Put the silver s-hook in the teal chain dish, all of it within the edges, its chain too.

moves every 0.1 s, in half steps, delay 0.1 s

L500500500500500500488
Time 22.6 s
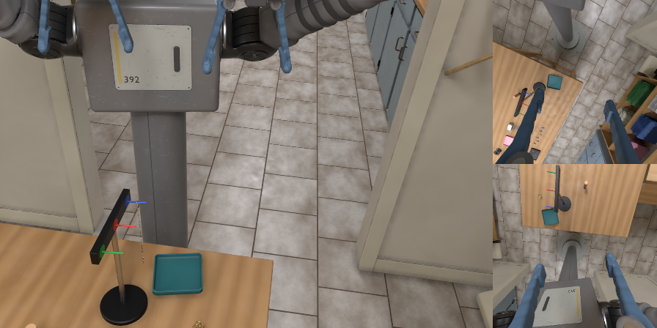C537 R437582447500600500401500486124e357540457 L506585442500600500599500514124e574549482

L496504496500496500500
L490510492500492500477
L481522481502482502500
L467534471504470504467
L457546461504460504500
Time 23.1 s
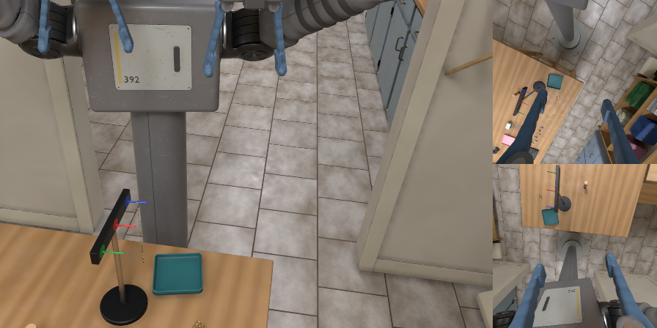C537 R437582447500600500401500486124e357540457 L505587441499600500598501520093e573550479

L447554454504454506489
L445556450504450506500
L443558450506448506488
L443558448506448506500
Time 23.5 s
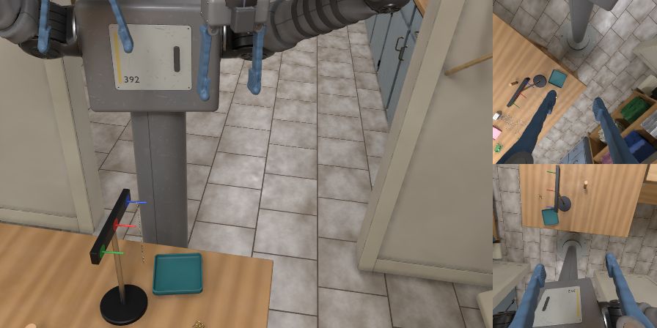C537 R437582447500600500401500486124e357540457 L497595434497600503590502543073e568555470

L443560448504448506488
L443560448504450506500
L443560448504448506489
L443558448504448506500
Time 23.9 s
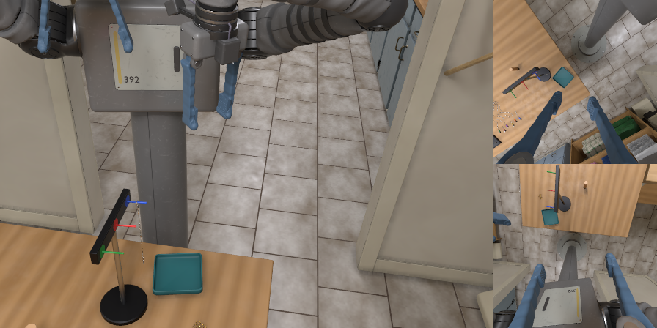C537 R437582447500600500401500486124e357540457 L488604426493600504575502566049e563561461

L443558448504448506493
L443560450504448506500
L443562450504448506500
L443564452504448506500
